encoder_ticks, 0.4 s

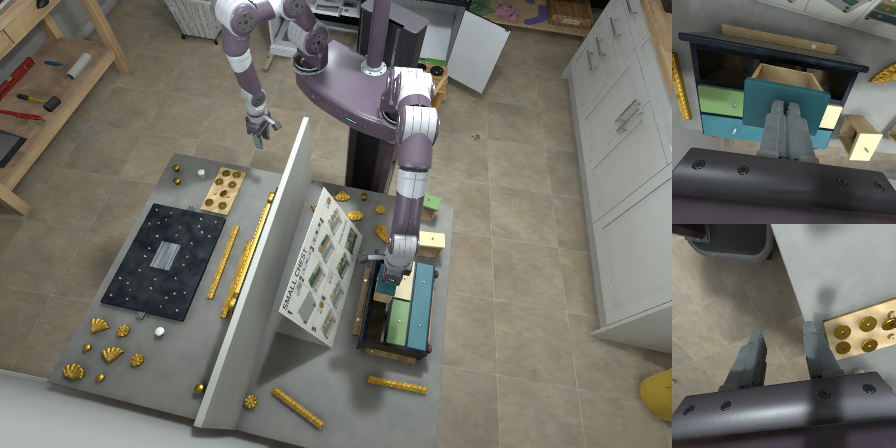R joints 11 27 47 114 -2 -8 65, 293 -234 150, 1 0 -100, 96 27 1, 43. L joints 34 53 11 72 0 44 82, 473 466 228, -1 -1 -100, -90 -43 1, 5. Torso joints 921. Base. Camera 900 573 1255, -40 -29 -87, -63 78 3
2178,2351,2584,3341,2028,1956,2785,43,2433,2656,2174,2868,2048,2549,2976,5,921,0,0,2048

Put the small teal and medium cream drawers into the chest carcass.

2178,2351,2584,3341,2032,1956,2782,43,2434,2682,2169,2841,2050,2547,2993,0,921,0,0,2048
